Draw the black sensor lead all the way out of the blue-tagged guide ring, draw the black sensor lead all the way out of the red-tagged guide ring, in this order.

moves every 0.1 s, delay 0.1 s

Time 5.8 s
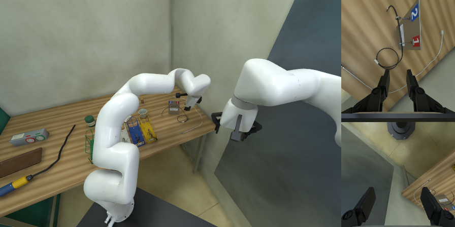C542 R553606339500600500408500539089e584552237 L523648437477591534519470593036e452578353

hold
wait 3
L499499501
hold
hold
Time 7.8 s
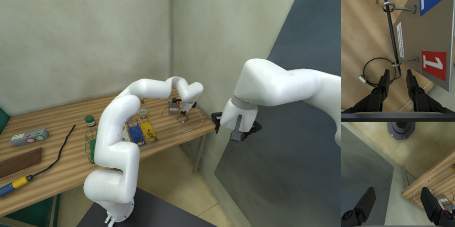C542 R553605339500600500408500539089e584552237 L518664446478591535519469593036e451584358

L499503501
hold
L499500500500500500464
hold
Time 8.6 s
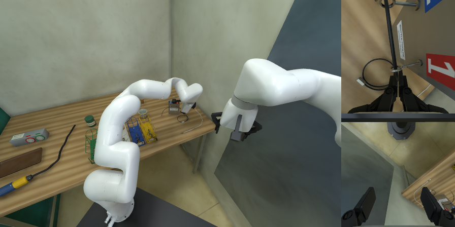C542 R553605339500600500408500539089e584552237 L518666446479591535520469593002e451585359

hold
hold
hold
L501500500
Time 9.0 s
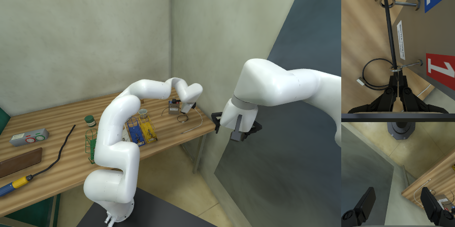C542 R553605339500600500408500539089e584552237 L518666446479591535520469593002e451585359

hold
hold
hold
L503496497500501499500
L507490493499503497500
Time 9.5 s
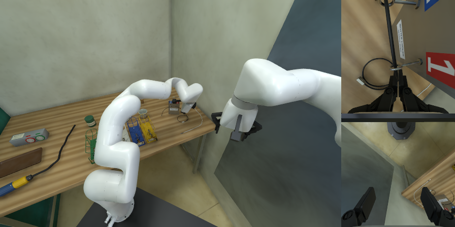C542 R553605339500600500408500539089e584552237 L518666446479591535520469593002e451585359

L512481487497506494500
L516474483496509491500
L518470480495510490500
L519469479495511489500
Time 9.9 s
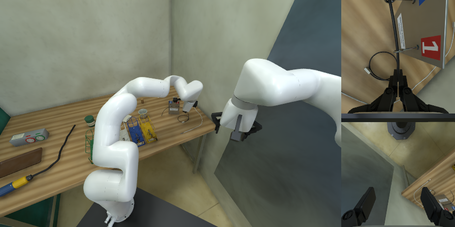C542 R553606339500600500408500539089e584552237 L522659442488593533524470592002e448581356

L519469478494511489500e482489493
L519470479494511489500e483492495
L520474480495510490500e488495497
L521479480496509492500e492497498
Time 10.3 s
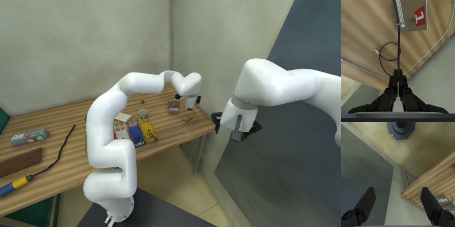C542 R553605339500600500408500539089e584552237 L530647433506596528534472590002e441575353

L520486481496508494500
L520489482497507496500
L520493483498507497500
L521495482498507497500
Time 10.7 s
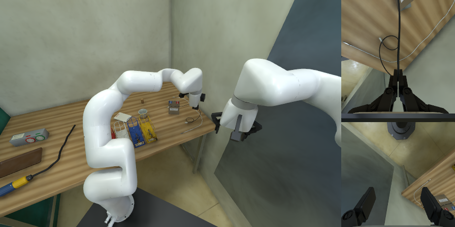C542 R553605339500600500408500539089e584552237 L537641426517596522541473587002e439574352

L521496482498507497500
L525496480498508497500
L530497476499508497500
L525504478500506499500e509504503
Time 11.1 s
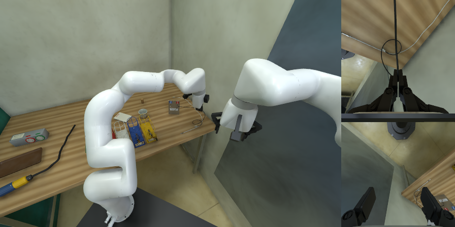C542 R553605339500600500408500539089e584552237 L543640421522596518547474584002e441575353

L518513483500504500500e507505504
L518516483500504500500e508505504
L517514483501503500500e508503501
L511511489501502500500e506502501
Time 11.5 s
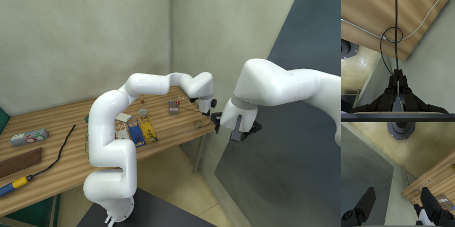C542 R553606339500600500408500539089e584552237 L554643411525596515554474580002e444577354

L505507495e502502501
hold
hold
hold
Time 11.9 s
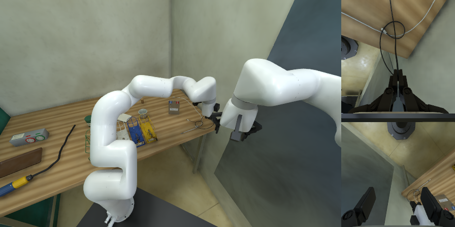C542 R553605339500600500408500539089e584552237 L557646408525596515556473579002e446578354

hold
hold
hold
hold
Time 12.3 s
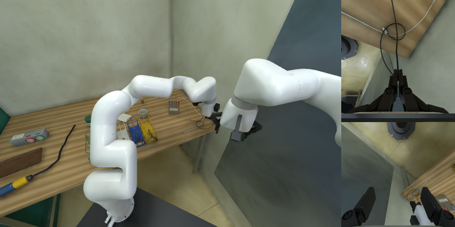C542 R553605339500600500408500539089e584552237 L557646408525596515556473579002e446577354

hold
hold
hold
hold
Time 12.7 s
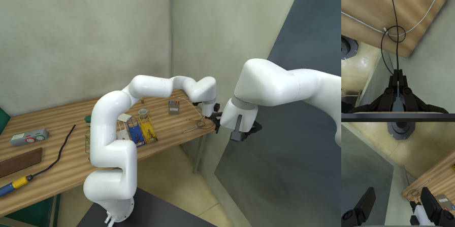C542 R553605339500600500408500539089e584552237 L557646408525596515556473579002e446577354

hold
hold
hold
hold
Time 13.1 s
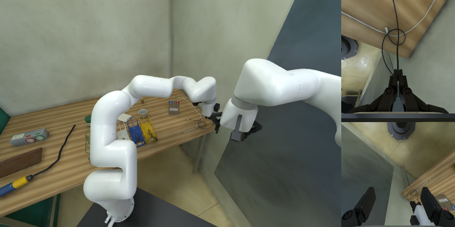C542 R553605339500600500408500539089e584552237 L557646408525596515556473579002e446577354

hold
hold
hold
hold
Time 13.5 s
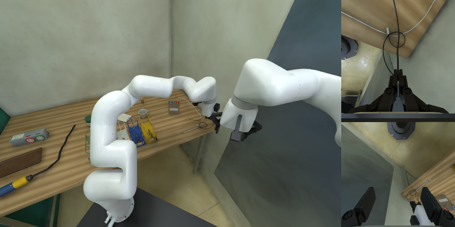C542 R553605339500600500408500539089e584552237 L557646408525596515556473579002e446577354

hold
hold
hold
hold
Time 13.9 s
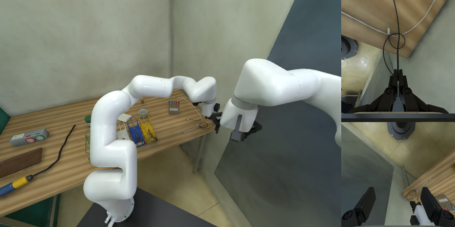C542 R553605339500600500408500539089e584552237 L557646408525596515556473579002e446577354

hold
hold
hold
hold
